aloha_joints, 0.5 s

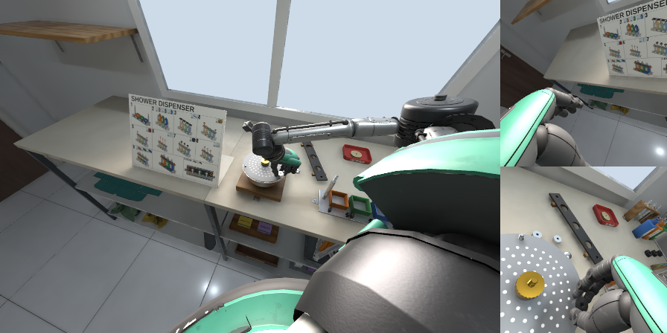R joints 74 71 -92 124 54 -109 145, 357 -350 110, 0 0 -100, -2 -100 0, 13, tips 17 32 124, 24 58 126, 5 61 125, -11 43 56, -22 41 51. L joints 89 66 -53 132 79 -100 60, 381 196 391, 0 0 -100, -100 0 0, 96, tips 15 12 123, 21 -106 124, 4 -106 125, -13 -107 122, -28 -104 102. Torso joints 356. Base. Head -32 45. Camera 83 -43 554, 58 -37 -73, -53 -85 2
[1.560, 1.151, -0.919, 2.310, 1.381, -1.752, 1.054, 1.00, 0.015, 0.012, 0.123, 0.021, -0.106, 0.124, 0.004, -0.106, 0.125, -0.013, -0.107, 0.122, -0.028, -0.104, 0.102, 1.294, 1.242, -1.604, 2.163, 0.936, -1.896, 2.524, 0.13, 0.017, 0.032, 0.124, 0.024, 0.058, 0.126, 0.005, 0.061, 0.125, -0.011, 0.043, 0.056, -0.022, 0.041, 0.051, 0.356, 0.000, 0.000, 0.000, -0.557, 0.785]

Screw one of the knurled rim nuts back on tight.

[1.561, 1.151, -0.918, 2.312, 1.382, -1.753, 1.055, 1.00, 0.015, 0.012, 0.123, 0.021, -0.106, 0.124, 0.004, -0.106, 0.125, -0.013, -0.107, 0.122, -0.028, -0.104, 0.102, 1.261, 1.528, -1.653, 2.386, 0.608, -1.447, 1.875, 0.29, 0.016, 0.023, 0.125, 0.023, 0.069, 0.126, 0.005, 0.070, 0.125, -0.011, 0.042, 0.058, -0.021, 0.041, 0.052, 0.356, 0.000, 0.000, 0.000, -0.557, 0.784]
